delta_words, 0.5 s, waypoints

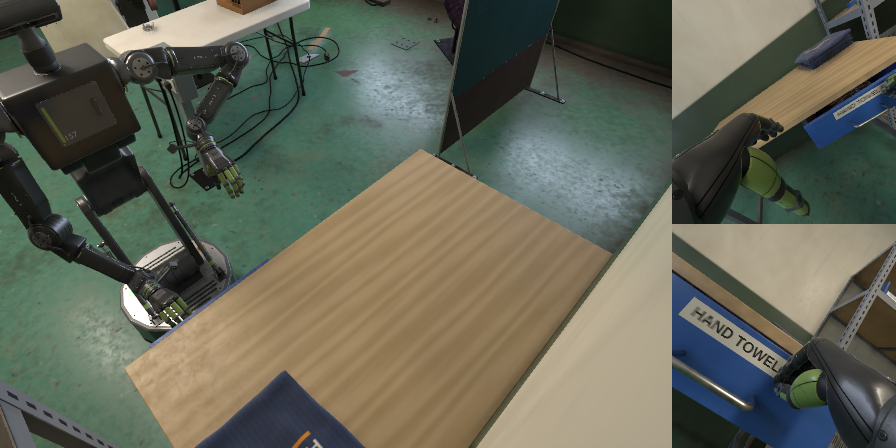R -496 1126 606, 65 57 -51, 44 -82 -36, 0, tips 15 41 124, 21 51 126, 4 48 124, -12 51 122, -28 52 109. L -408 946 979, 16 94 -31, -64 34 69, 96, tips 15 12 123, 21 -106 124, 4 -106 125, -12 -107 122, -27 -101 104. Base. Camera 1849, -3 76 65, 100 5 0

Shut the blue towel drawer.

R right 6 near 6 tipaway 0 open 1t501504498i500497499m500502500r500501500l500500500 L right 0 tipaway 0t500500500i500500500m500500501r500500500l499497498 B500500500
